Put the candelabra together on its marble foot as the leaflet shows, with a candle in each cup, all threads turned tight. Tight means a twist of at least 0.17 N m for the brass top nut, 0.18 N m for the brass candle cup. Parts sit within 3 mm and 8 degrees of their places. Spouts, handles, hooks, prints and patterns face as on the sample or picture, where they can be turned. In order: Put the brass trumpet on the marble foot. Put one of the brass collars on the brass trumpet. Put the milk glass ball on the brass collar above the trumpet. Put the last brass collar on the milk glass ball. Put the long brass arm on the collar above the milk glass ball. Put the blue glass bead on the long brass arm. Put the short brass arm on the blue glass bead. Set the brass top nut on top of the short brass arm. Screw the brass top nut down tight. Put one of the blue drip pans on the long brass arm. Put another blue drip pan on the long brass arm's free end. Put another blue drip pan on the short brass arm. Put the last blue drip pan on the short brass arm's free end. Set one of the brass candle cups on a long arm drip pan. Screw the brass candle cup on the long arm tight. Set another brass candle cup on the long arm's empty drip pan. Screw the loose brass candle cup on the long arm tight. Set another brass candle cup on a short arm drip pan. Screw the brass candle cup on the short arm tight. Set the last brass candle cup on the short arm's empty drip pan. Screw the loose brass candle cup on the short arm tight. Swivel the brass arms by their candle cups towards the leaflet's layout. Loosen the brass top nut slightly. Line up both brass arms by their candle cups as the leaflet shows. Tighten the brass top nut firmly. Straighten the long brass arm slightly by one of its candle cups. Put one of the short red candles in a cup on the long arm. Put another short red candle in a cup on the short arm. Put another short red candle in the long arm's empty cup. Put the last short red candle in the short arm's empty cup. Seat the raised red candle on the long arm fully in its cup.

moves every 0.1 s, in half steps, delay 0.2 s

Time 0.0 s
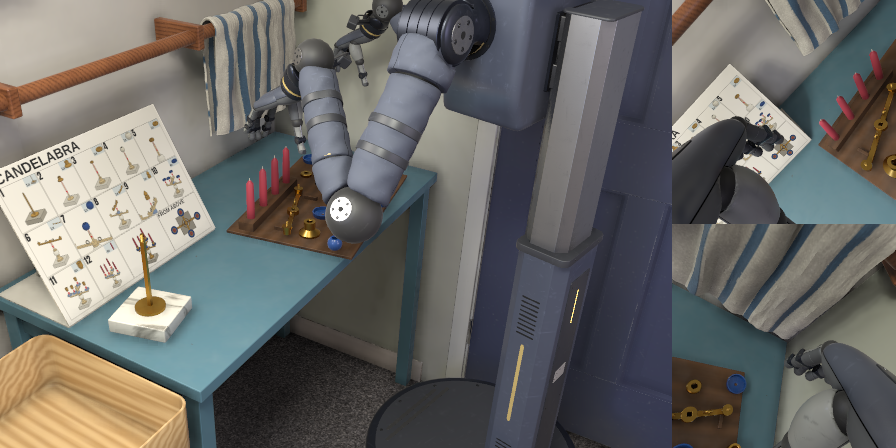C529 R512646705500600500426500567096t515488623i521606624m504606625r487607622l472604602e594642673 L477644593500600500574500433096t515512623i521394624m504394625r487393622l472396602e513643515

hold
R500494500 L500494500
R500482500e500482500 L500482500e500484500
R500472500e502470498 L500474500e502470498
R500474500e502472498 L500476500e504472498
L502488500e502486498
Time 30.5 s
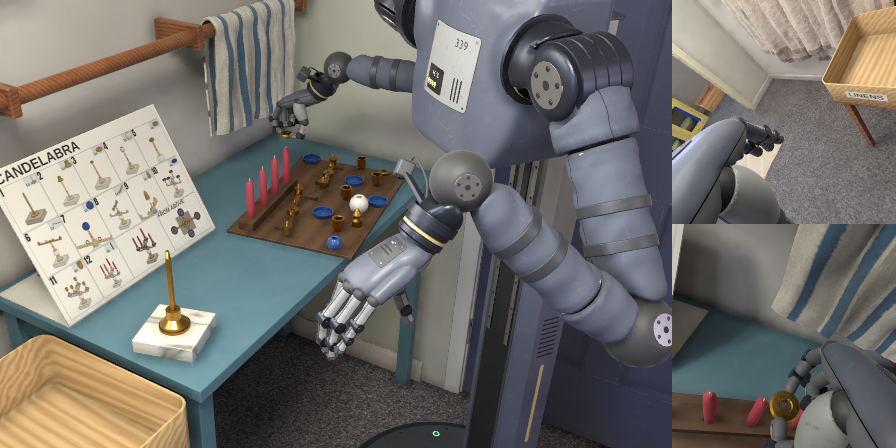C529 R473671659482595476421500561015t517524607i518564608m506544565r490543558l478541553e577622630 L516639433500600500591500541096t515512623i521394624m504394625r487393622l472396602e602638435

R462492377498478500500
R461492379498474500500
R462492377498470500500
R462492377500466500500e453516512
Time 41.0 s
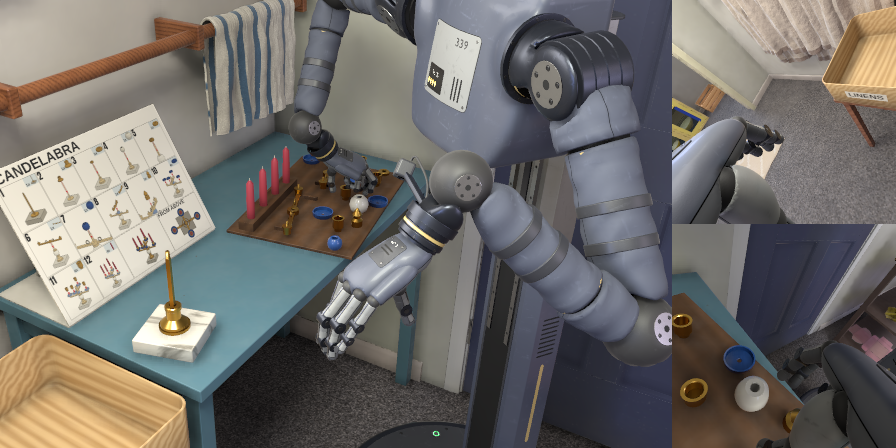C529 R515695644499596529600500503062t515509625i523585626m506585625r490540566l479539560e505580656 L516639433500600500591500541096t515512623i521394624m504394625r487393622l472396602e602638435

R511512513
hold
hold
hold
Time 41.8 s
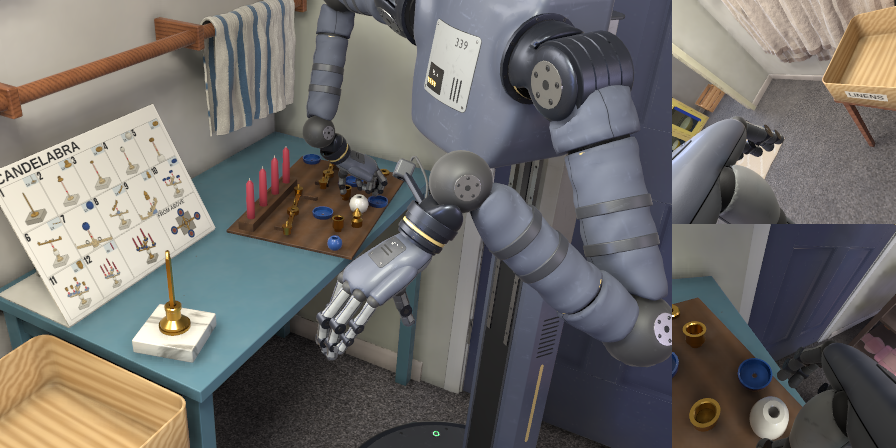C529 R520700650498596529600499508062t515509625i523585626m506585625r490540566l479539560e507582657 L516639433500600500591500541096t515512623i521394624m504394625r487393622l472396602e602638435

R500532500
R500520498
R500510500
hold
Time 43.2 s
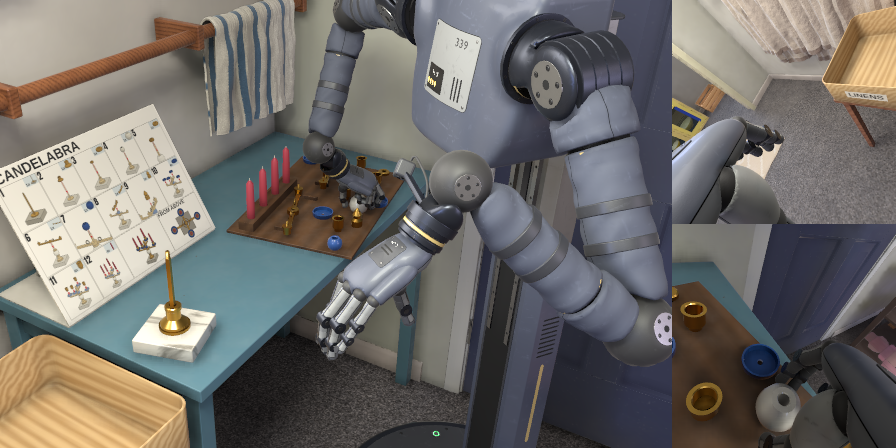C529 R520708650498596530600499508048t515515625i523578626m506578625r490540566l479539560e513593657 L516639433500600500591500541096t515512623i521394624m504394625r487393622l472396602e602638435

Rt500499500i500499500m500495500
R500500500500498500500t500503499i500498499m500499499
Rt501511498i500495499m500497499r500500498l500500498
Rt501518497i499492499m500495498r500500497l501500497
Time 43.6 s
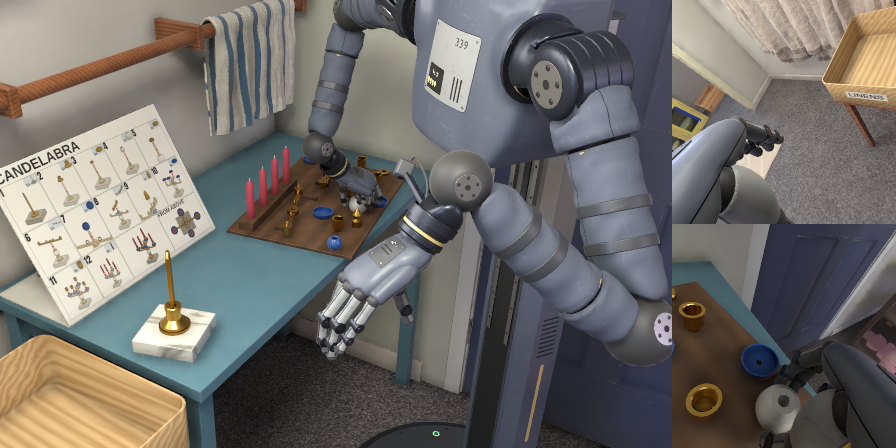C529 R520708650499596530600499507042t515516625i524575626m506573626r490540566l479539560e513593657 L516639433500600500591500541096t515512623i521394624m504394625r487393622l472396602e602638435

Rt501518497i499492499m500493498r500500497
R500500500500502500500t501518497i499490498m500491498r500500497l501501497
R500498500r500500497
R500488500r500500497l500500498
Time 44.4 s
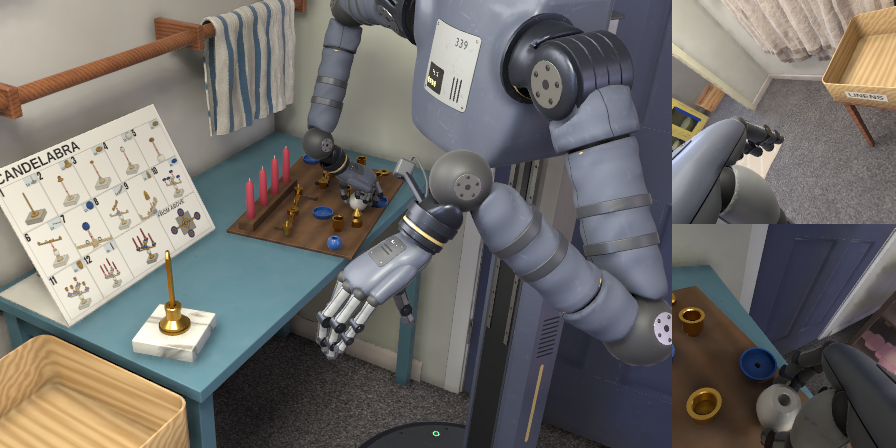C529 R520705649499596530600499506039t515519624i524573625m506573625r490540560l479540554e512590657 L516639434500600500591500541096t515512623i521394624m504394625r487393622l472396602e602638435

R448446426500534500500
R433450410500542500500r500501499l500501499
R427454402500546500500
R428458398500548500500
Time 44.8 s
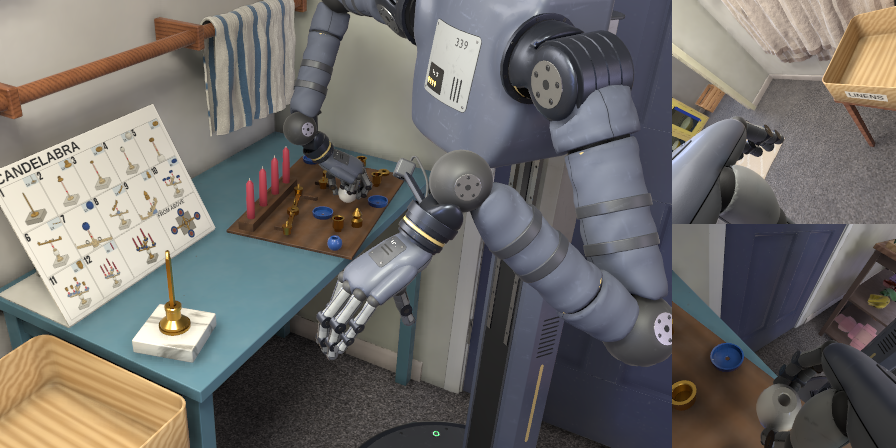C529 R511694637505596529599500486039t515519624i524573625m506573625r490541557l479541552e506582657 L516639433500600500591500541096t515512623i521394624m504394625r487393622l472396602e602638435

R428460398500550500500t502517496r499501499l500501499
R426462398500550500500
R426466398500548500500
R426468398500548500500
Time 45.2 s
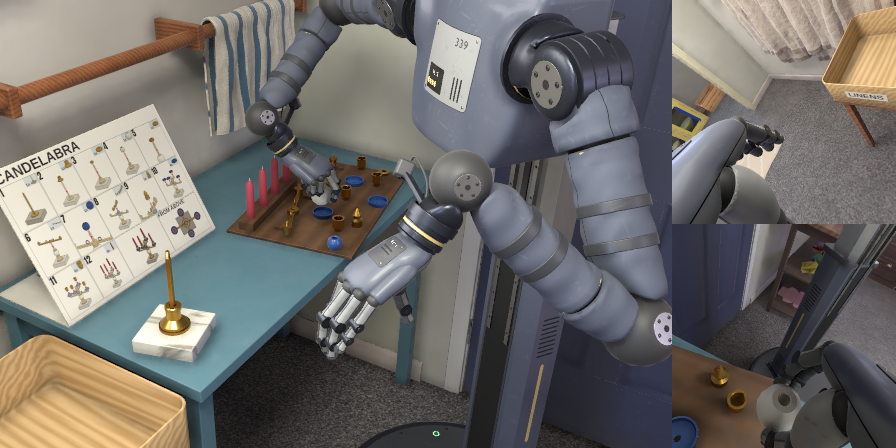C529 R495684614515595526587500450039t515519624i524573625m506573625r490542556l478542551e505589655 L516639433500600500591500541096t515512623i521394624m504394625r487393622l472396602e602638435

R426466398500550500500
R426466398500550500500
R426466398500550502500
R426466398500548502500
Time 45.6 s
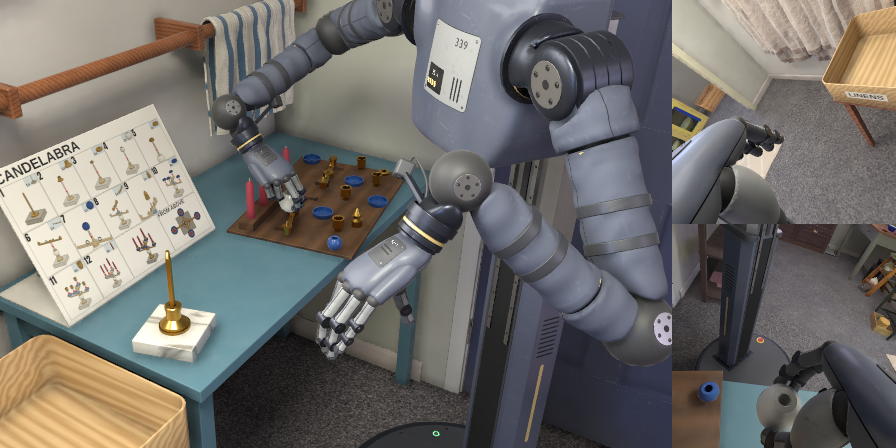C529 R479677591524595518562499422039t515519624i524573625m506573625r490542556l478542551e504603649 L516639433500600500591500541096t515512623i521394624m504394625r487393622l472396602e602638435

R428466398500548500500
R428466398500550500500
R426466398500550502500
R428466398500550502500
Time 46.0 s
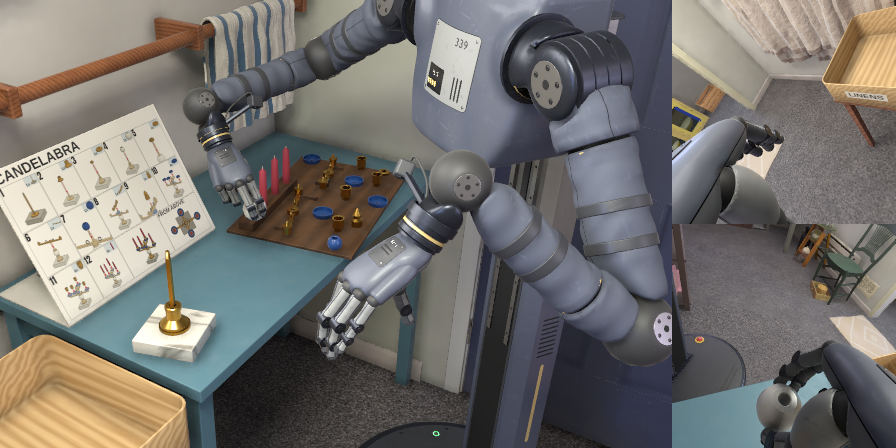C529 R462670568529595509530500404039t515519624i524573625m506573625r490542556l478542551e497614639 L516639433500600500591500541096t515512623i521394624m504394625r487393622l472396602e602638435

R430468398500550502500
R428468398500550502500
R430466400500550502500
R437470411500544502500
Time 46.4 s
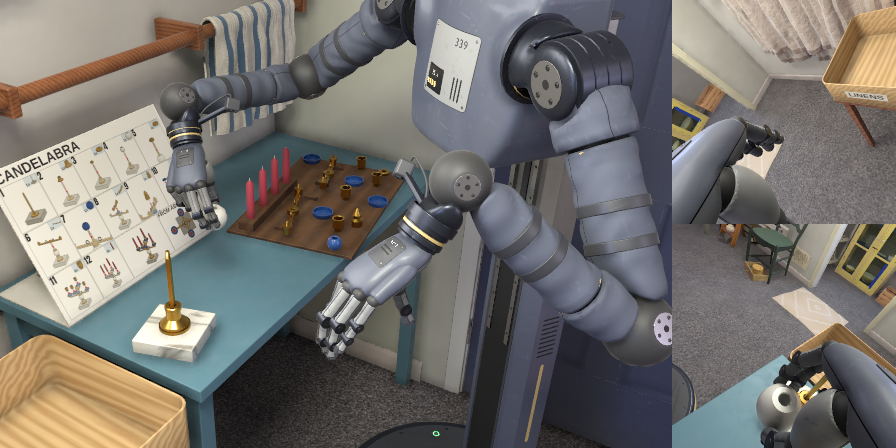C529 R446662545530595498492500400039t515519624i524573625m506573625r490542556l478542551e489621626 L516639433500600500591500541096t515512623i521394624m504394625r487393622l472396602e602638435

R448476426500538502500
R462482447500528502500
R476490468500516502500
R489496487500508502500
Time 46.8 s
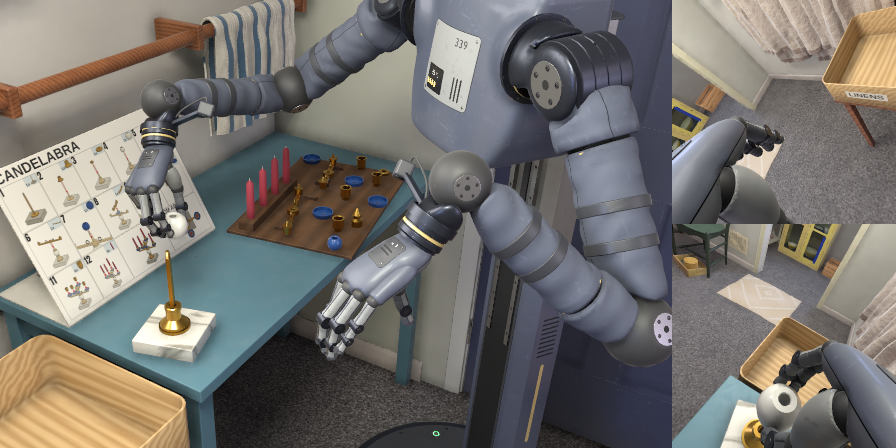C529 R433656526528595488462500408039t515519624i524573625m506573625r490542556l478542551e482623612 L516639433500600500591500541096t515512623i521394624m504394625r487393622l472396602e602638435

hold
hold
hold
Rt503517497i498490498m500491497r500501500
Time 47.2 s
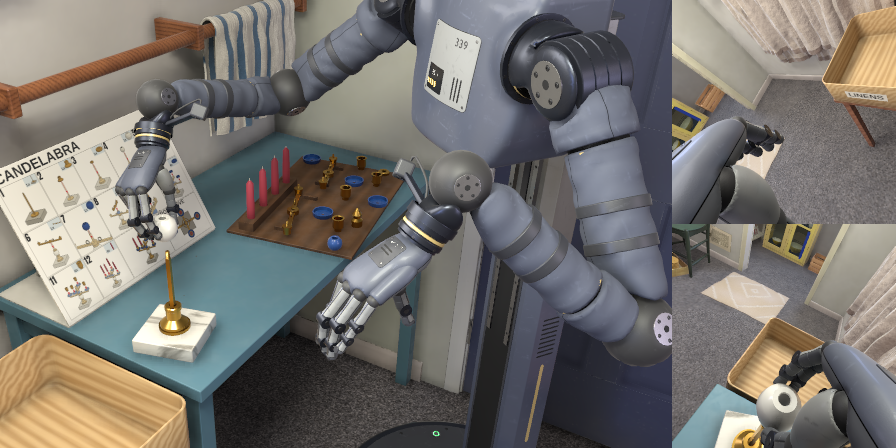C529 R431655523527595487457500410039t515519624i524573625m506573625r490542556l478542551e480624608 L516639433500600500591500541096t515512623i521394624m504394625r487393622l472396602e602638435

R502506500
R504518502498500502500
R504528504496500502500
R502530504
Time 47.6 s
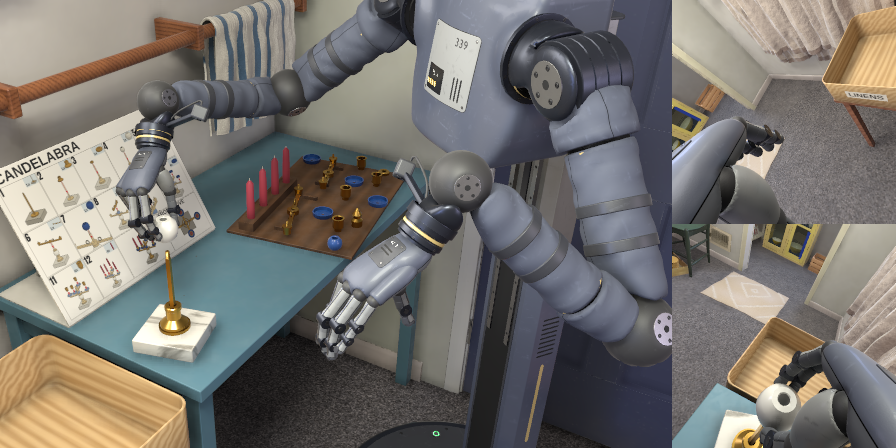C529 R431656523526596487457499410039t516519624i524573625m506572625r490543556l478542551e480624609 L516639433500600500591500541096t515512623i521394624m504394625r487393622l472396602e602638435

R502530500
R500534500
R500544500t500517497
R500558500
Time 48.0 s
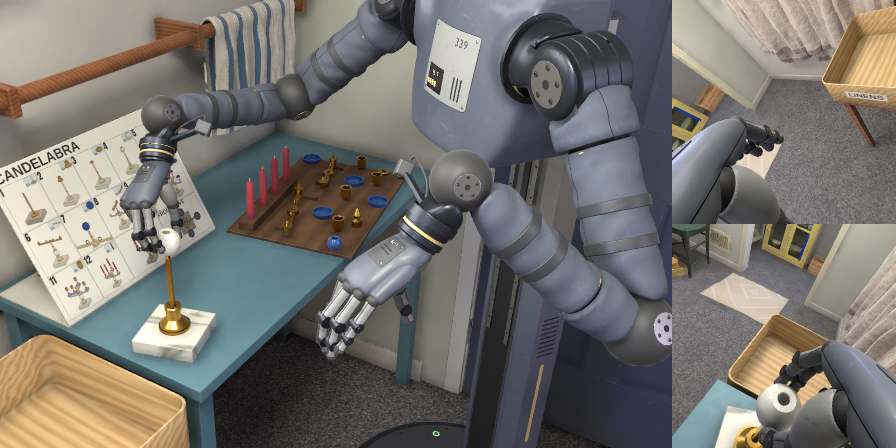C529 R431663524526595485457498410039t517519624i523573625m506572625r490543556l478542551e483626609 L516639433500600500591500541096t515512623i521394624m504394625r487393622l472396602e602638435

R502568500
R500570500
R500568500
R500562500
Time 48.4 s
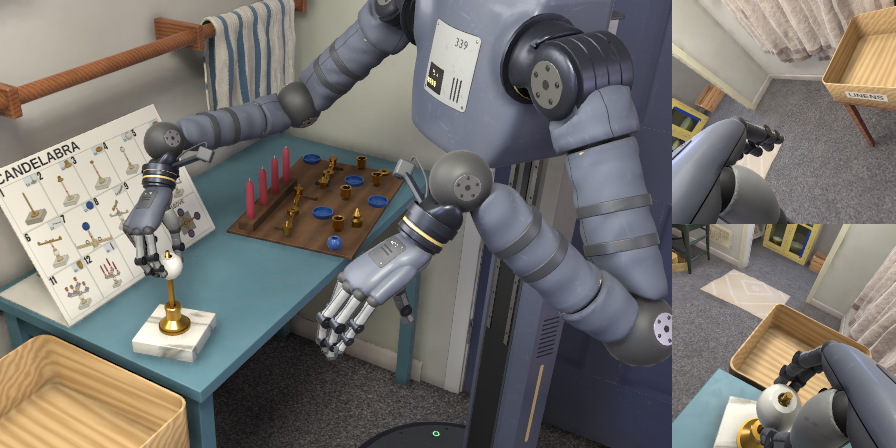C529 R431677524526595485457498410039t515519624i523573625m506572625r490543556l478542551e485630607 L516639433500600500591500541096t515512623i521394624m504394625r487393622l472396602e602638435

R500548500
R502532500
R502516500
hold
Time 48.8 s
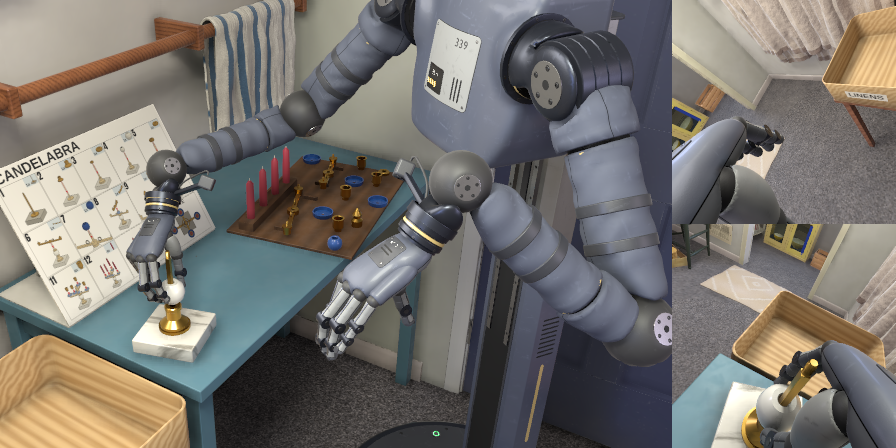C529 R431690524526595485457498410039t515519624i523573625m506572625r490543556l478542551e487633603 L516639433500600500591500541096t515512623i521394624m504394625r487393622l472396602e602638435

hold
R500500502t501513498i499493499m500494498
Rt500505500i500498500m500498500
R500498500t500499500i500501500m500501500
Rt500498500i500502500m500502500
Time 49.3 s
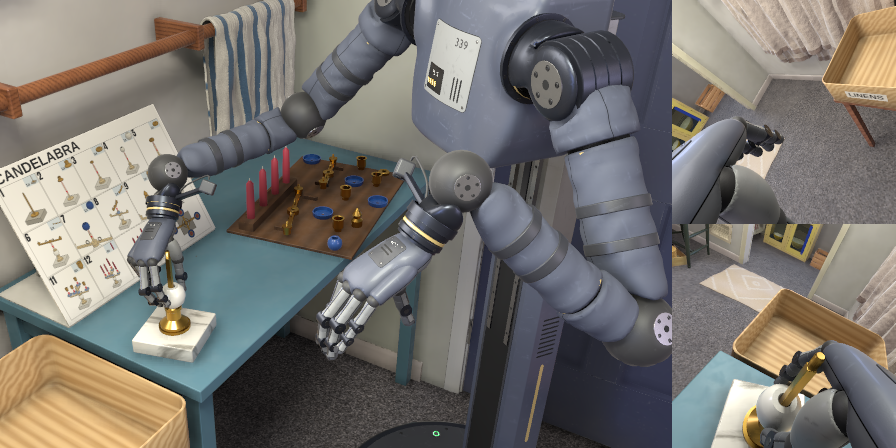C529 R431691523526595485457498410039t515518624i523573625m506572625r490543556l478542551e488633602 L516639433500600500591500541096t515512623i521394624m504394625r487393622l472396602e602638435

Rt500497500i500503500m500503500
Rt500496500i500504500m500504500
Rt500492500i500509500m500510500r500498503l501498503
Ri500508500m500509500r500499503l501497504
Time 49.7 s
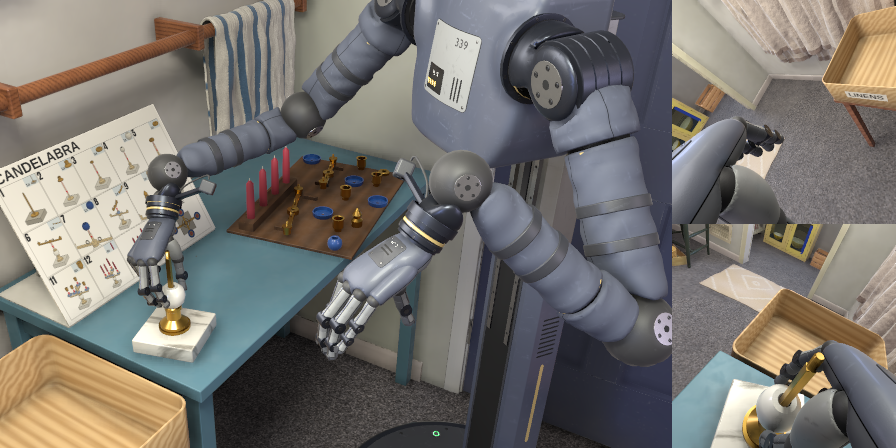C529 R431691524526595485457498410044t515516624i524576625m506575625r490543556l478542551e488633602 L516639433500600500591500541096t515512623i521394624m504394625r487393622l472396602e602638435

Rr500498507l500499504
Rr500500504l500499502
Ri500501500r500500504l500500502
Rr500500502
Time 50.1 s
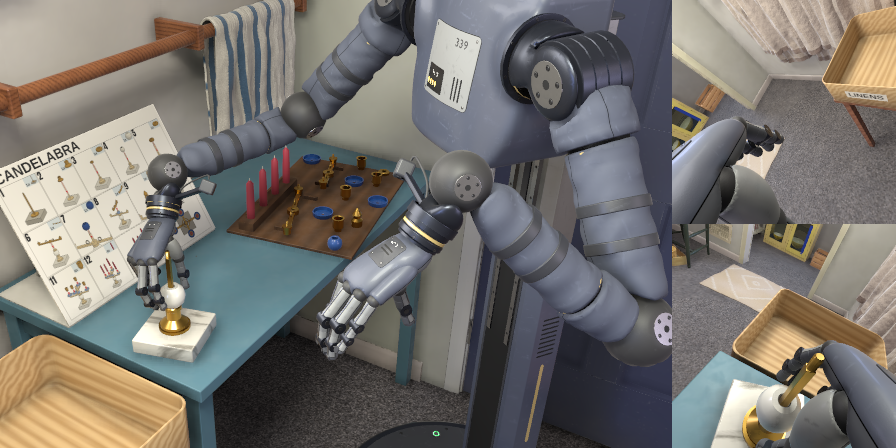C529 R431691523526595485457498410061t515508624i524584626m506584625r490541560l478540554e488633602 L516639433500600500591500541096t515512623i521394624m504394625r487393622l472396602e602638435

R498498502r500500502l501500502
R490498505r500500502
R479496510l500500502
R465496517r500499501l500500502
R452494522
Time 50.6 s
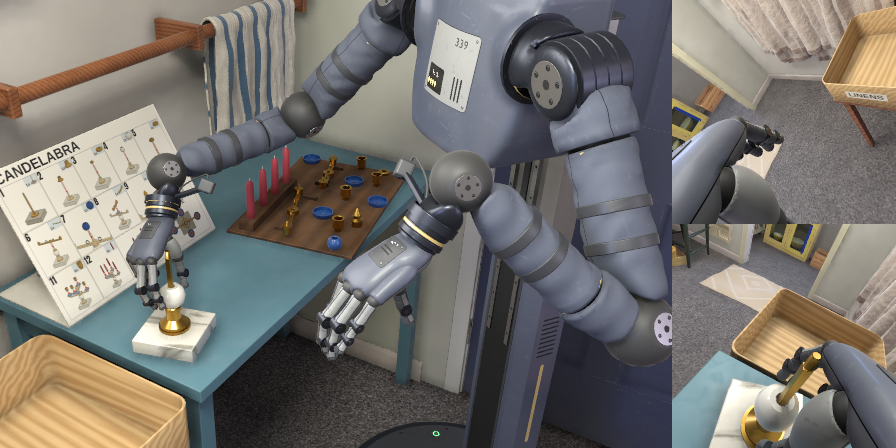C529 R430690524526595485457498410062t515508624i524585626m506585625r490541565l479540557e487633602 L516639433500600500591500541096t515512623i521394624m504394625r487393622l472396602e602638435

R458494519
R473496512l501499501
R487498507
hold
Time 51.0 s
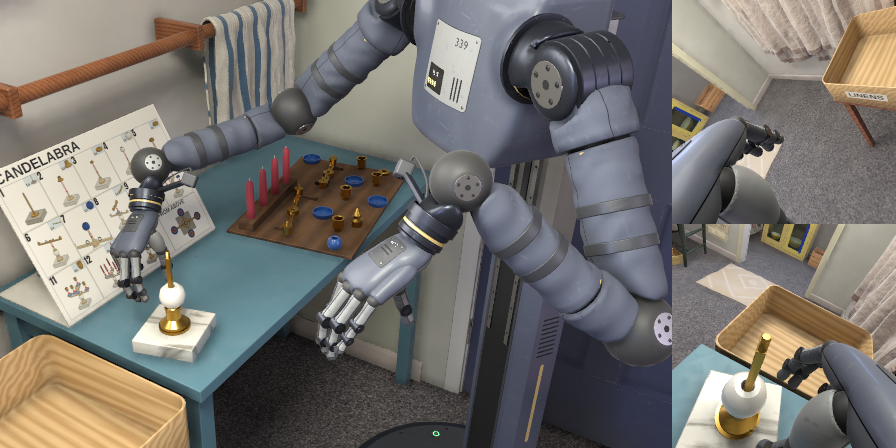C529 R422689528526595485457498410062t515508624i524585626m506585625r490540566l478540559e483630599 L516639433500600500591500541096t515512623i521394624m504394625r487393622l472396602e602638435

hold
R500500500
hold
Rt500498500i499503500m500495499
Rt500492501i497510501m499481490
Rt500485500i494516500m499463470
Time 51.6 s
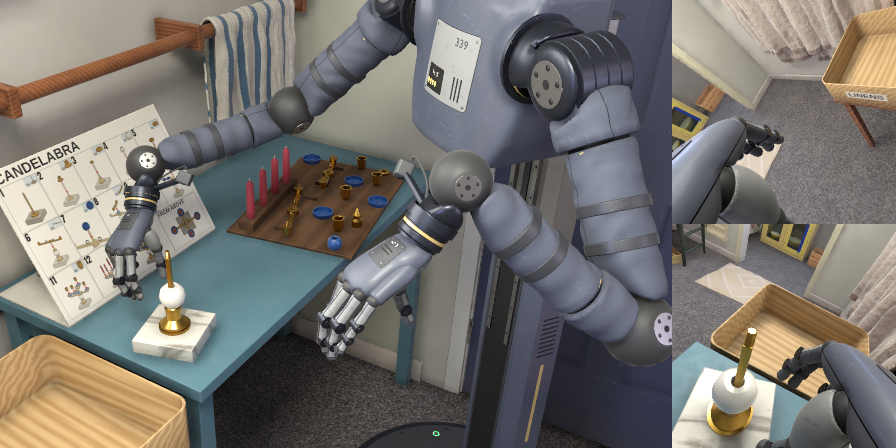C529 R420689529526595485457498410062t515508624i524585626m506585625r490540566l479539560e482630599 L516639433500600500591500541096t515512623i521394624m504394625r487393622l472396602e602638435

Rt500484499i494516498m500466456
Rt500488498i494509497m501481462
hold
Ri499502499
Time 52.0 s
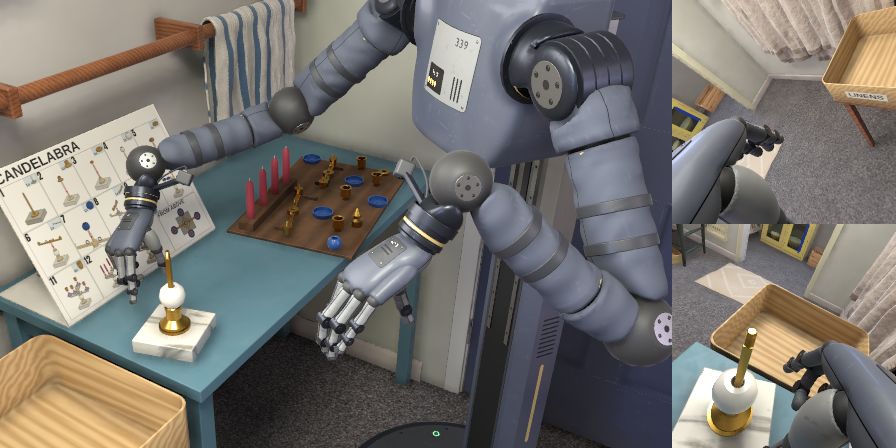C529 R420689529526595485457498410066t515496625i519600626m505554604r490540566l479539560e482630599 L516639433500600500591500541096t515512623i521394624m504394625r487393622l472396602e602638435

Ri500503499m500500498
hold
hold
hold
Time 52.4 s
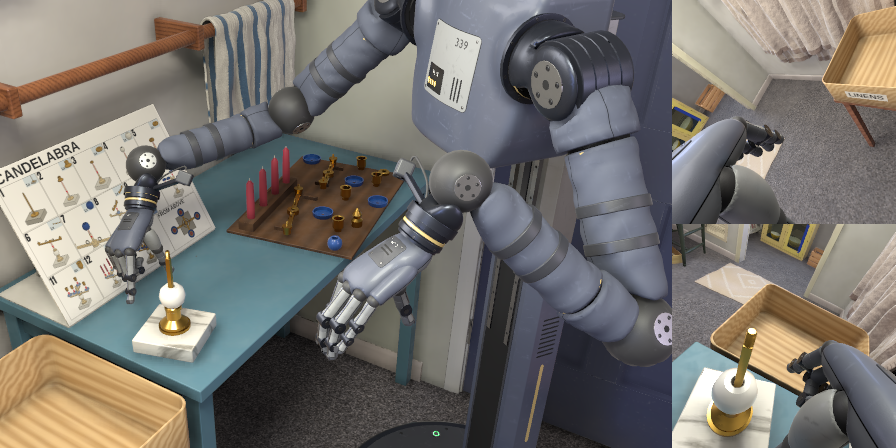C529 R420689529526595485457498410071t515488623i515603625m506543575r490540566l479539560e482630599 L516639433500600500591500541096t515512623i521394624m504394625r487393622l472396602e602638435

R502486506500502500500t500511501i500494501
R505470514500506500500t500516501i500488501
R515460543500518500500t500515498i500488501
R528458572500530500500t500512492i500492498
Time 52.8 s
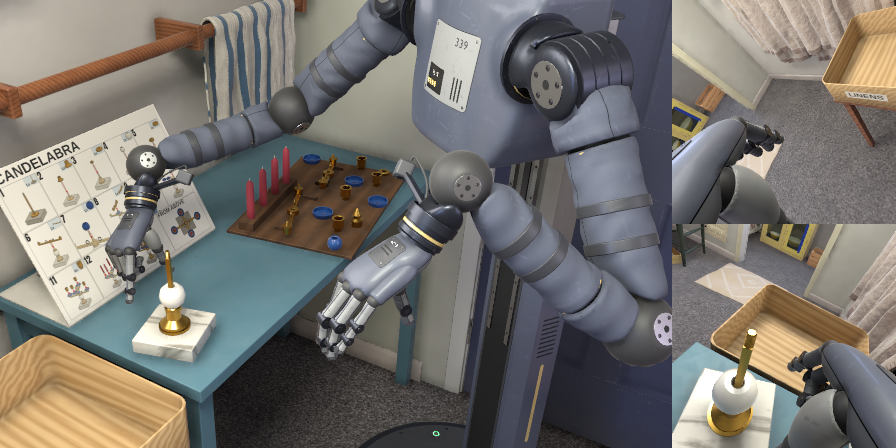C529 R420688529526595485456498410068t515490623i515603625m506543574r490540566l479539560e482630600 L516639433500600500591500541096t515512623i521394624m504394625r487393622l472396602e602638435

R538464601500542500500t501513484i500491489
R545474620500550498500t501510486i501488483
R548484626498554498500t500504492i501490485
R550490626498554498500t500504496i500498492e600454608
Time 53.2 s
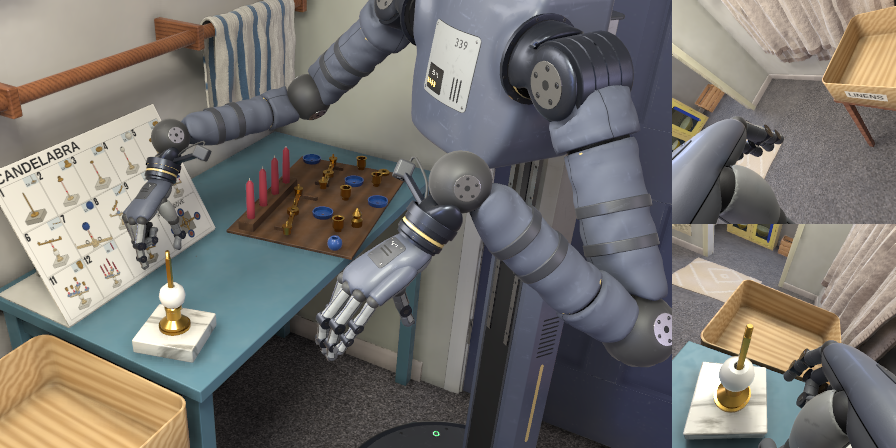C529 R425680544522596480438498422039t516511616i515587623m506543574r490540566l479539560e492628620 L516639433500600500591500541096t515512623i521394624m504394625r487393622l472396602e602638435

R551494622500554498500t500501499i500500499e601454588
R549498620500554500500t500502500i500498500m500500499l500500499e605460566
R551504620500554500500t500501500i500499500m501500500e617476543
R555506623500554498500t500505498i500496498m500500499r500500499e631494520
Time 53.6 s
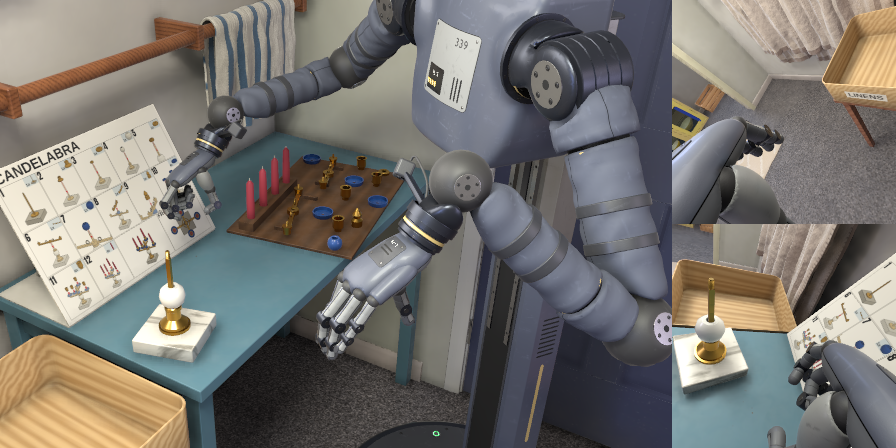C529 R435677568514595473414498449029t516517607i516578608m506543574r490540566l479539560e514618644 L516639434500600500591500541096t515512623i521394624m504394625r487393622l472396602e602638435

R558508625500556498500t500501499i500499499m500500501r500500501
R564512625502558498500
R571516622502558498500r500500501l500500501
R575518618500558498500
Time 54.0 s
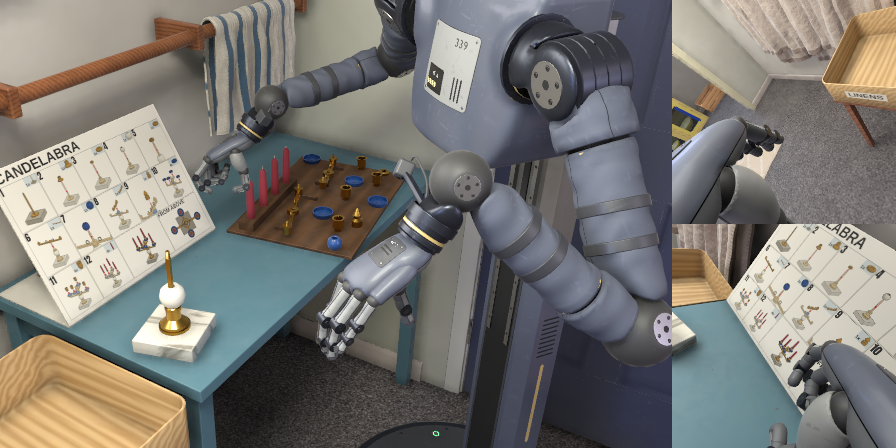C529 R447677597500595469400498493024t516520606i516575607m506543574r490540566l479539559e542616649 L516639433500600500591500541096t515512623i521394624m504394625r487393622l472396602e602638435

R579520615500558498500
R584524611500556498500
R588526607500556498500
R590528603500558498500
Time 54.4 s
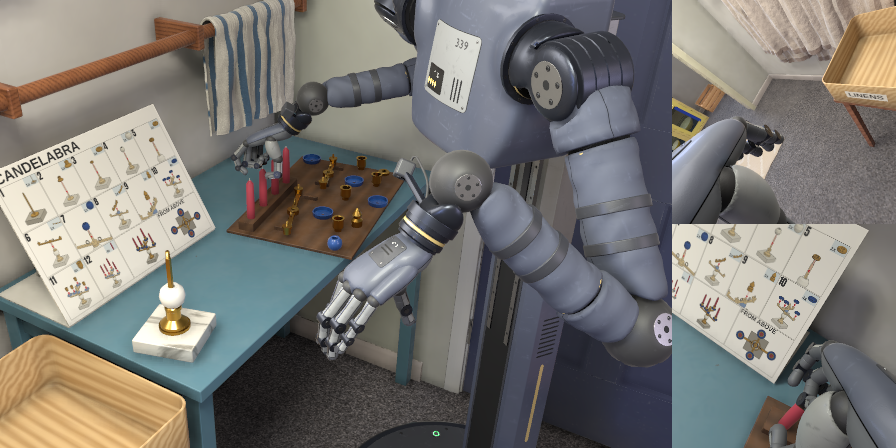C529 R461679620489595471405498530026t516519606i516575607m506543575r490540567l478539560e570618639 L516639433500600500591500541096t515512623i521394624m504394625r487393622l472396602e602638435

R594530600500556498500
R597532594500556498500
R597532592500554498500
R597534588500554498500
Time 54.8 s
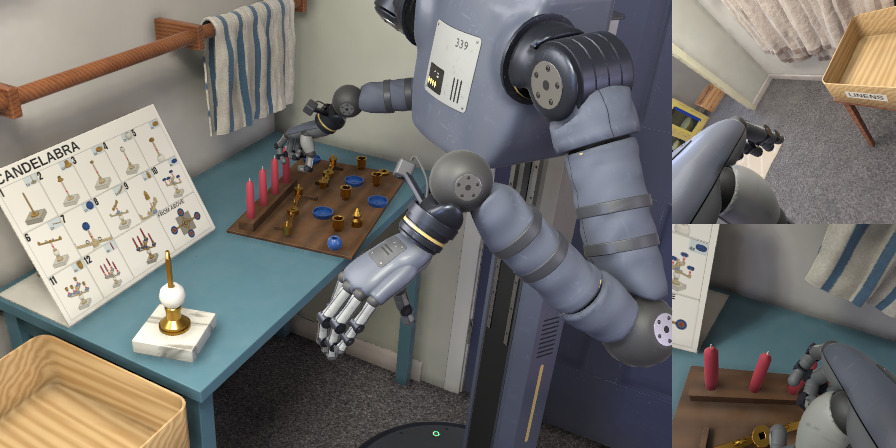C529 R479684643478595477426499567026t516519606i516575607m506543575r490540567l478539560e587620623 L516639433500600500591500541096t515512623i521394624m504394625r487393622l472396602e602638435

R597536588500552498500e514516447
R595538588500550500500e510502477
R593538590500546500500e503500492
R591538591500542498500e493514491
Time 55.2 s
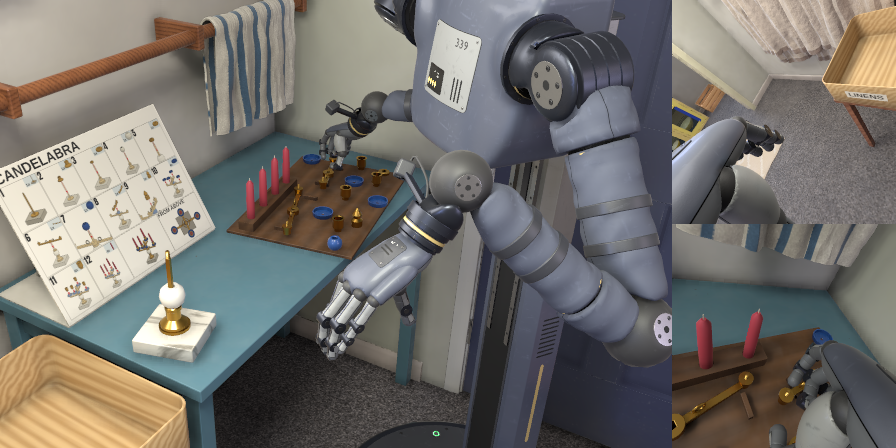C529 R503691666471595489463500593026t516519606i516575607m506543575r490540567l478539560e592623610 L516639433500600500591500541096t515512623i521394624m504394625r487393622l472396602e602638435

R589540591500540498500e480522494
R585542589500534500500e477518510
R574540582500526500500
R560538573500518498500
